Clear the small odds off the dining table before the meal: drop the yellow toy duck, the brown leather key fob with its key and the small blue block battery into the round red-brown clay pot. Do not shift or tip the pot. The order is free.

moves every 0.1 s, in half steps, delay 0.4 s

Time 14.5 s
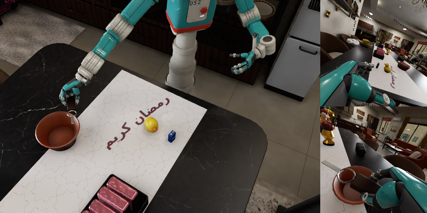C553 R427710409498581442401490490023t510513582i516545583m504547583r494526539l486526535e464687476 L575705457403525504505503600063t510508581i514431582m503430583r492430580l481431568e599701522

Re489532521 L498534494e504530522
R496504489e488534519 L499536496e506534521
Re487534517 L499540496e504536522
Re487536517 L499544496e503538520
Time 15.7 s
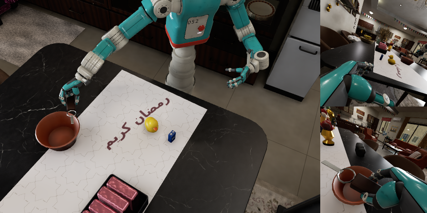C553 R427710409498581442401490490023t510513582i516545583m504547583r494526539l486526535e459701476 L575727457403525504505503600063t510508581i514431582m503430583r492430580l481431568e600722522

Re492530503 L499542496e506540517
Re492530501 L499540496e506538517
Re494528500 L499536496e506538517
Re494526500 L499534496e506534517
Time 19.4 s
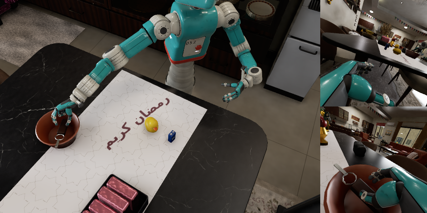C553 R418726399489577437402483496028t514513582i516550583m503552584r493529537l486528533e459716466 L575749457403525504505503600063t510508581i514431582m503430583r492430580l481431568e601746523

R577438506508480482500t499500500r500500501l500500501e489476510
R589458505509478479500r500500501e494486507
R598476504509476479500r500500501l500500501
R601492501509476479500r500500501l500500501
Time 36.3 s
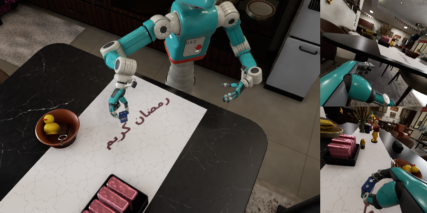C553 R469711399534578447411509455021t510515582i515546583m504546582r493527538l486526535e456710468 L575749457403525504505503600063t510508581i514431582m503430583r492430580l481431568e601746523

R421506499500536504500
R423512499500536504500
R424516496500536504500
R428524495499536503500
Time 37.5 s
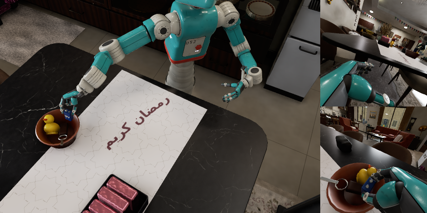C553 R423720405482577438404501528021t510515582i515546583m504546582r493526538l486526535e456711468 L575749457403525504505503600063t510508581i514431582m503430583r492430580l481431568e601746523

hold
R494502485
Rt501510498i499495499m500495499
R494500485t500501500i500499500m500499500
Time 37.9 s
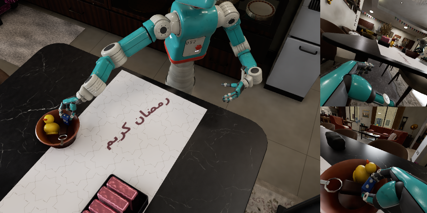C553 R421726405477576439406500535021t510515582i515546583m504546582r493527538l486526535e458714467 L575749457403525504505503600063t510508581i514431582m503430583r492430580l481431568e601746523

Rt500498500i500502500m500502500
R494500485t500496500i500504500m500504500
R495490487t500493500i500509500m500508500r500500501l500500501
R497474491i500507500m500507500l500500502
R502454495t500496500r500500503
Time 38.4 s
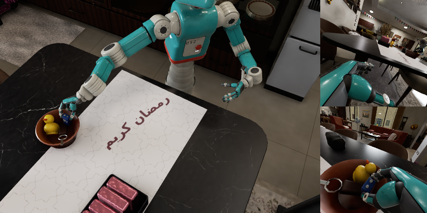C553 R421726405477576439406500535023t509513582i515547583m504546583r493527538l486526535e458713467 L575749457403525504505503600063t510508581i514431582m503430583r492430580l481431568e601746523

R509438501t501499500l500501503
R519434510t501501500r500500502l500500503
R528442519
R534456524r500500501e489500521
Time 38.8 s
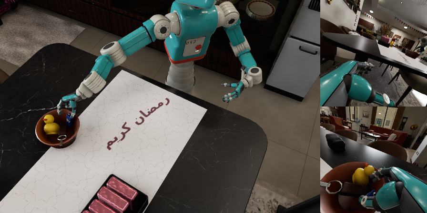C553 R421722406477576439406500535037t509507582i515554583m504554583r493526539l486526536e457712467 L575749457403525504505503600063t510508581i514431582m503430583r492430580l481431568e601746523

R532472524502500499500i500499500r500500501
R523486517r500500501
Rr500500501
Rr500500501
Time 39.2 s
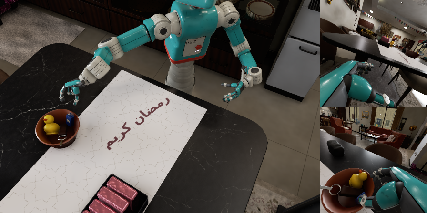C553 R427708412477576439406500535037t510507582i515555583m504555583r493526541l486526539e455708469 L575749457403524504505503600063t510508581i514431582m503430583r492430580l481431568e601746523

Rr500500501
R500502489
hold
hold
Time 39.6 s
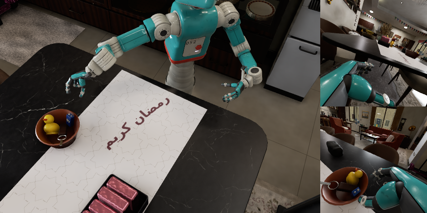C553 R431706416477576440406500535037t510508582i515554583m504555583r493526543l486526539e454710471 L575749457403525504505503600063t510508581i514431582m503430583r492430580l481431568e601746523

hold
hold
hold
hold
hold
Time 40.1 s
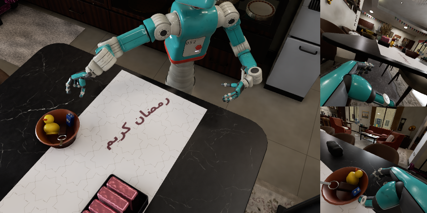C553 R431706416477576440406500535037t510508582i515554583m504555583r493526543l486526539e454710471 L575749457403525504505503600063t510508581i514431582m503430583r492430580l481431568e601746523

hold
hold
hold
hold
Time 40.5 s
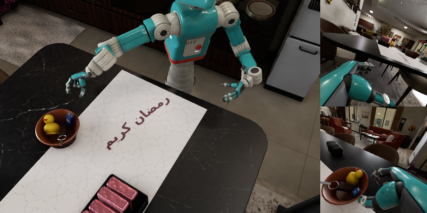C553 R431706416477576440406500535037t510508582i515554583m504555583r493526543l486526539e454710471 L575749457403525504505503600063t510508581i514431582m503430583r492430580l481431568e601746523

done
